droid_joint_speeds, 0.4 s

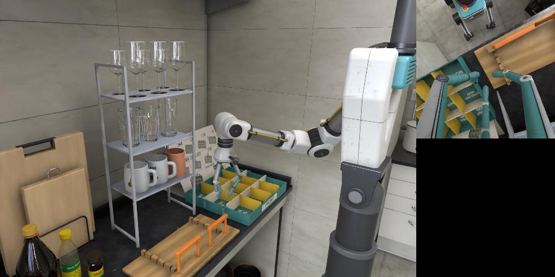R joints 32 20 -51 103 38 -105 20, 508 -71 159, 1 2 -100, 81 59 2, 35, tips 0 -24 199, 21 12 199, -21 12 199. Torso joints 547. Base. Camera -143 823 746, 60 -74 -31, -77 -63 1

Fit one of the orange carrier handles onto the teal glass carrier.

[-0.15, -0.33, -0.05, -0.02, -0.32, -0.16, 0.79, 0.80, 0.000, 0.000, 0.000, 0.000, 0.000, 0.000, 0.000, 0.000, 0.000, 0.000, 0.000, 0.000, 0.000]
